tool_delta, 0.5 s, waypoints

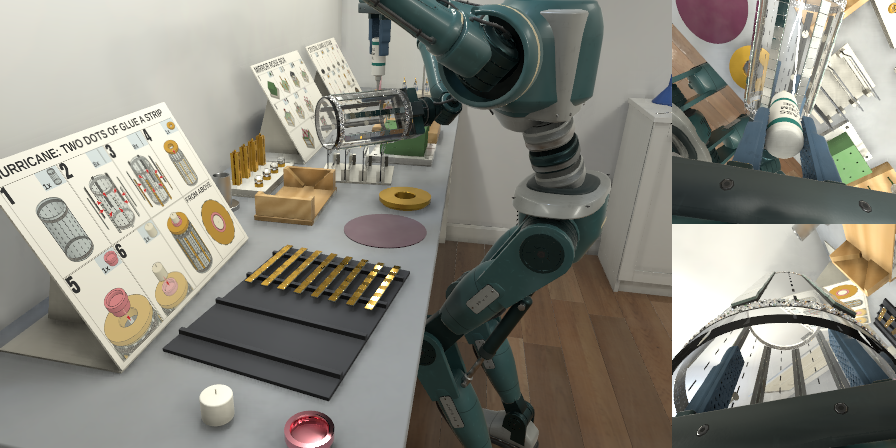R 83 273 1239, -90 1 -44, 22 88 -42, 82. L 94 124 1247, 0 100 -1, -45 1 89, 29. Base. Camera 459, 0 40 92, 100 0 0

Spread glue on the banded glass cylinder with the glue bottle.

R499498500502499500528 L552499487500500500497 B500500500
